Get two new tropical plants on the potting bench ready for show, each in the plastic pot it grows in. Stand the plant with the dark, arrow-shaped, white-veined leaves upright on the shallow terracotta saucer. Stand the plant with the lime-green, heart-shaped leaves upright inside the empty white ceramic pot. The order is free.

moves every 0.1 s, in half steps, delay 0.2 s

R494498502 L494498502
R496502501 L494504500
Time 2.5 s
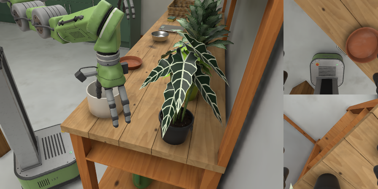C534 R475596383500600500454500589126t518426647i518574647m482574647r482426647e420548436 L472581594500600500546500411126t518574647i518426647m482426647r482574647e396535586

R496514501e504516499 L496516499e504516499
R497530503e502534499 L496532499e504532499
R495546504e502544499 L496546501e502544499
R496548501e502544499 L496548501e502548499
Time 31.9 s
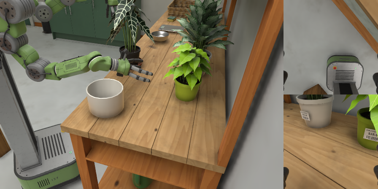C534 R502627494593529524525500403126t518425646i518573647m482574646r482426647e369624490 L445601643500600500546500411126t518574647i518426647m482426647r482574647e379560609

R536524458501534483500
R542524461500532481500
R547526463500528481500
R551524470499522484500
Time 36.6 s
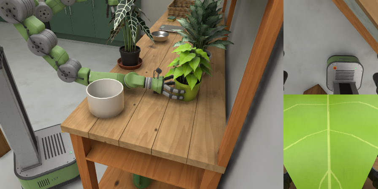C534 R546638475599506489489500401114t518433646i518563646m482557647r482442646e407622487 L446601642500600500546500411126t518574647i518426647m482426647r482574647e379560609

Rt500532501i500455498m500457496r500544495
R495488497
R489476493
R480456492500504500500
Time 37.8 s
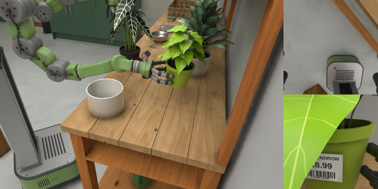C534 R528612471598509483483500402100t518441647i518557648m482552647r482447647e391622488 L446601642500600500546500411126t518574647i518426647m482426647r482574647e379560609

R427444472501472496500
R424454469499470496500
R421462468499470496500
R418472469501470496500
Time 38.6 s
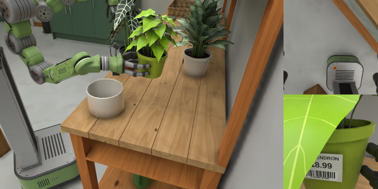C534 R495598459597508524524500403100t518441647i518557648m482552647r482447647e375624483 L446601642500600500546500411126t518574647i518426647m482426647r482574647e379560609

R413496468499474498500
R415500468500474500500
R414502466502476499500
R418506469502476499500
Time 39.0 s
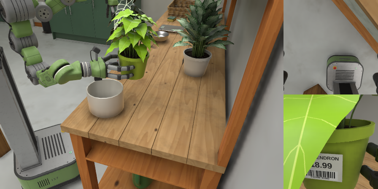C534 R476598453590507543543499410100t518441647i518557648m482552647r482447647e373623479 L446601642500600500546500411126t518574647i518426647m482426647r482574647e379560609

R425508471502478499500
R434510474502482499500
R444512479502484499500
R457514485502488499500
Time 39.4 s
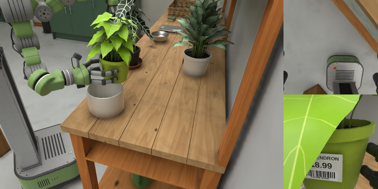C534 R460600447582507556557499418100t518441647i518557648m482552647r482447647e372622474 L446601642500600500546500411126t518574647i518426647m482426647r482574647e379560609

R471518491502492499500
R484514495
R493504498501498502500
R496498499
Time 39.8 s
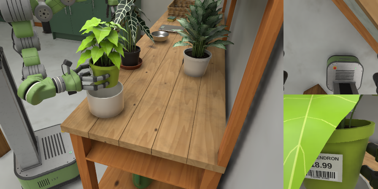C534 R453604444578507562562499421100t518441647i518557648m482552647r482447647e372622472 L446601642500600500546500411126t518574647i518426647m482426647r482574647e379560609

hold
R496496499501500497500
hold
R496496501
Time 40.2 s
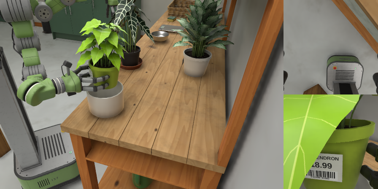C534 R453604444578507562562500422100t518441647i518557648m482552647r482447647e372622472 L446601642500600500546500411126t518574647i518426647m482426647r482574647e379560609

R494506500502500499500
R488526496
R487536494
R490534497
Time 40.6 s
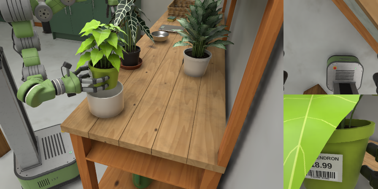C534 R452608444578507562562500422100t518441647i518557648m482552647r482447647e372622472 L446601642500600500546500411126t518574647i518426647m482426647r482574647e379560609

R494522500
hold
hold
R496496501
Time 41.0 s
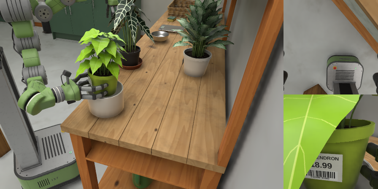C534 R452613443578507562562500422100t518441647i518557648m482552647r482447647e371623473 L446601642500600500546500411126t518574647i518426647m482426647r482574647e379560609

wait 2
Rt501526500i500461497m500492501r500512501
Rm500506500r500494500
Rm500514498r500486498
Rm500514497r500486497
Rm500514496r500486496
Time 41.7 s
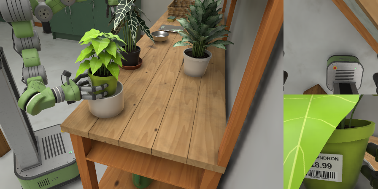C534 R452613443578507562562500422100t518441647i518557648m482557647r482442647e371623473 L446601642500600500546500411126t518574647i518426647m482426647r482574647e379560609

Rm500514496r500486496
R498500501t500513499i499483498m500514495r500486495
Rt500507500i499493499m500511496r500489496
Rt499503500i500497500m500508497r500491497
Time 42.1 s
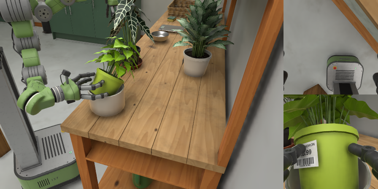C534 R451612443578506562562500422057t519458648i518531647m482575643r482424642e371623473 L445601642500600500546500411126t518574647i518426647m482426647r482574647e379560609

Rt499498500i500505501m500506498r500494498
hold
hold
R498516501m500504499r500495498
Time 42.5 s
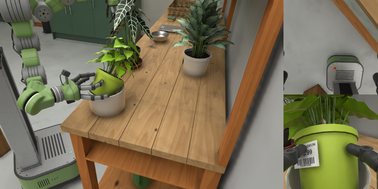C534 R451612443578506562562500422058t518458648i518532648m482583639r482415639e371623473 L445601642500600500546500411126t518574647i518426647m482426647r482574647e379560609

R493530498m500504499
R492532496m500504499r500495498
R501490502500500500500i500498500m500505498r500495498
Ri500496500m500505498r500495498
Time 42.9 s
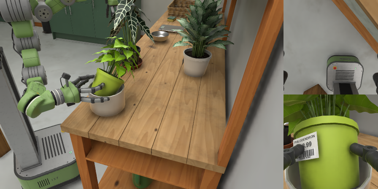C534 R450616442578505562562500422064t518455648i518536648m482588638r482410637e371624473 L445601642500600500546500411126t518574647i518426647m482426647r482574647e379560609

Ri500498500m500505497r500495497
Rm500505497r500494496
Rm500505497r500494496
R498500501
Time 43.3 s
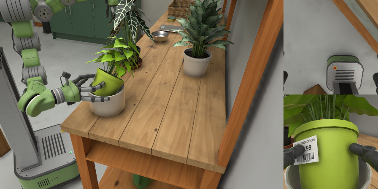C534 R451614443578506562563500422062t518456648i518534648m482594635r482404634e371624473 L445601642500600500546500411126t518574647i518426647m482426647r482574647e379560609

R496506499m500504497r500496497
R494512496m500504497
R494516496m500504497
R495516497
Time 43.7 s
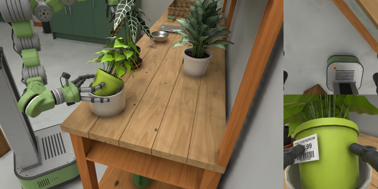C534 R450615442578505562563500422062t518456648i518534648m482599632r482398630e371624473 L445601642500600500546500411126t518574647i518426647m482426647r482574647e379560609

R495516497
R495518497m500501499
R497518497i500498500
R497518499i500497500
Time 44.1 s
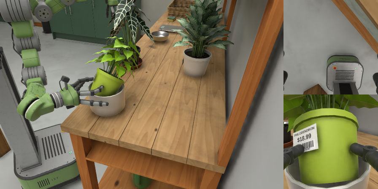C534 R450619441578505562562500422064t518456648i518536648m482602630r482398629e371624473 L445601642500600500546500411126t518574647i518426647m482426647r482574647e379560609

R496518501i500496500
R498516501
R498512501
hold
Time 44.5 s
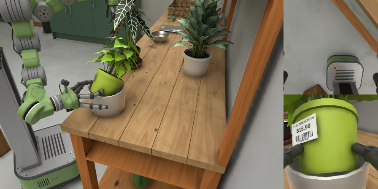C534 R449621441578505562562500422067t519454648i518538648m482602629r482398629e371624472 L445601642500600500546500411126t518574647i518426647m482426647r482574647e379560609

hold
Rt500499501i500503500
Rt500503502i500514500
Rt500509503
R501500502t500511503i500514499
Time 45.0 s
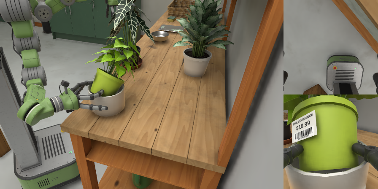C534 R449622441578505562562500422071t519453648i518540648m482602629r482398629e371625472 L445601642500600500546500411126t518574647i518426647m482426647r482574647e379560609

R501502502t499511502i500508500
Rt499507502
Rt498500501i500502501
Rt498492500i500502501
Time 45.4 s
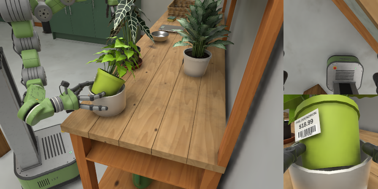C534 R449622441578505563563500422081t519458652i518556648m482602629r482398629e371625472 L445601643500600500546500411126t518574647i518426647m482426647r482574647e379560609

Rt498483497i500503501
Rt499477495i500504501
Rt500479495i500505500
Rt501485496i500508498m500501499r500499499
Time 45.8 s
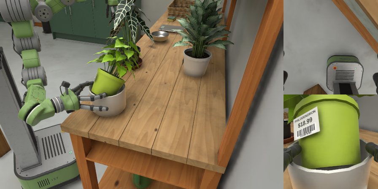C534 R450623441578506563563500422101t517442650i518559650m482602629r482398629e371625473 L446601642500600500546500411126t518574647i518426647m482426647r482574647e379560609

R496496499t501492498i500509498
Rt501495499i500509498
Ri500507499
Ri500507498
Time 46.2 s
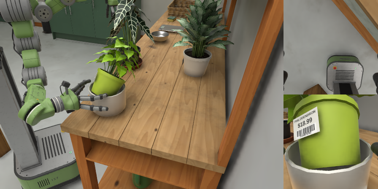C534 R449623441578506562562500422126t518426646i518569648m482603628r482397629e371625473 L445601642500600500546500411126t518574647i518426647m482426647r482574647e379560609

Rt500499500
R496498499
hold
hold
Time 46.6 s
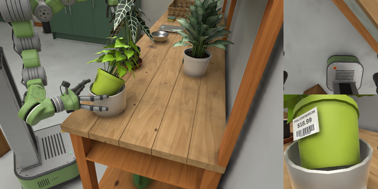C534 R449623441578506562562500422126t518424646i518575646m482603628r482397629e371625473 L446601642500600500546500411126t518574647i518426647m482426647r482574647e379560609

R504490505494498506500
R510482511488498515500
R514480516485498518500
R515482518483498518500
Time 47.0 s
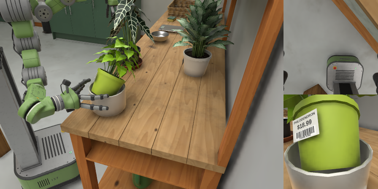C534 R451621442577513563563500422126t518424646i518575646m482603628r482397628e371624472 L445601642500600500546500411126t518574647i518426647m482426647r482574647e379560609

R517482520483498518500
R520486521486496520500
R522490522486496520500
R522494520485498518500
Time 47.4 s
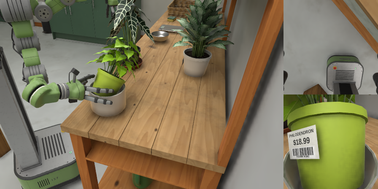C534 R455619446572531562565500424126t518424646i518575646m482603628r482397628e374622472 L445601642500600500546500411126t518574647i518426647m482426647r482574647e379560609

R516496516486498515500
R510498511489498512500
hold
hold
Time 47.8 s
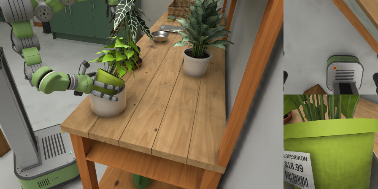C534 R459619450567546559566500425126t518424646i518575646m482603628r482397628e377619471 L446601642500600500546500411126t518574647i518426647m482426647r482574647e379560609

hold
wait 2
R499500504
hold
hold
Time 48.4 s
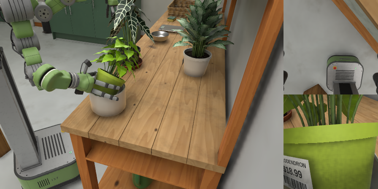C534 R459619450566546559566500425126t518424646i518575646m482603628r482397628e377620471 L445601642500600500546500411126t518574647i518426647m482426647r482574647e379560609

hold
Rt500497499i500498500
Rt500494497i500487505
Rt500501501i500485505
Rt500520508i500485504
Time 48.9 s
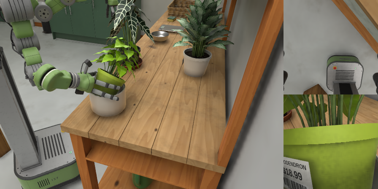C534 R459619450566546559566500425126t518422645i518572647m482603628r482397628e377620471 L445601642500600500546500411126t518574647i518426647m482426647r482574647e379560609

Rt500522509i500485504
Rt500523508i500485503
Rt500523506i500485503
Ri500484503
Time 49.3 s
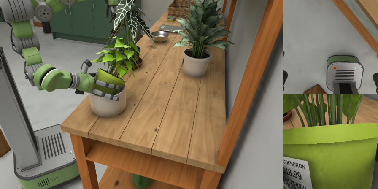C534 R459619450566546559566500425115t518433651i518564650m482603628r482397628e377620471 L445601642500600500546500411126t518574647i518426647m482426647r482574647e379560609

Ri500480504
Rt501516504i500476505
Ri500475505
hold
hold
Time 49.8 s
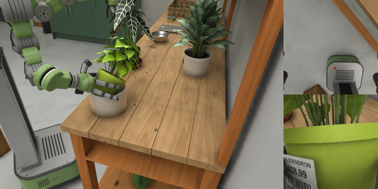C534 R459619450566546559566500425115t519437652i518568649m482603628r482397628e377620471 L445601643500600500546500411126t518574647i518426647m482426647r482574647e379560609

R500494500504500494500
R502492499509500489500
R502490499512502485500
R497490499512502485500
R495494497512500485500
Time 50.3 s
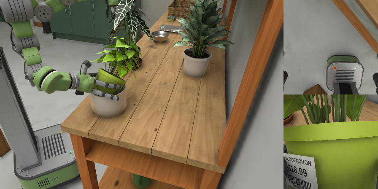C534 R460618450568540561567501425115t519438652i518569648m482603628r482397628e376621472 L446601642500600500546500411126t518574647i518426647m482426647r482574647e379560609

R492498496511500483500
R492502494511500483500
R492506494512500485500
R492508494514500485500
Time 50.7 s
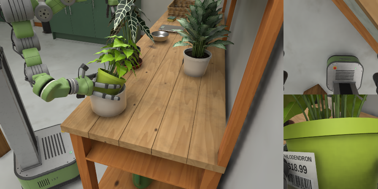C534 R460618450572527564566500425115t519438653i518569648m482603628r482397628e375622472 L446601642500600500546500411126t518574647i518426647m482426647r482574647e379560609

R490510495512500485500
R490516495513502487500
R492520494514502487500
R492526494513500487500i500482504
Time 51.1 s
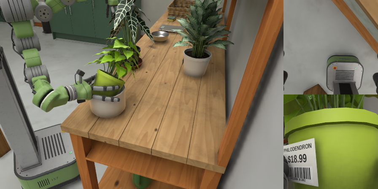C534 R459619449574513566567499425114t520439653i518569648m482603628r482397628e374624473 L445601643500600500546500411126t518574647i518426647m482426647r482574647e379560609

R492528496513500489500
R495520497m500499502
Ri500482504
Rm500499500
